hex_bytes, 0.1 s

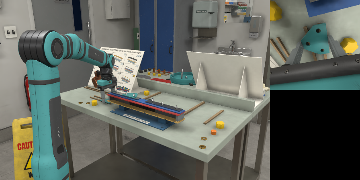R -168 458 1312, 0 100 0, -67 0 -74, 63. Base. Camera 477, -1 30 96, 100 3 0

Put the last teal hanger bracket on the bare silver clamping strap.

8067FB73880080080083D800800800
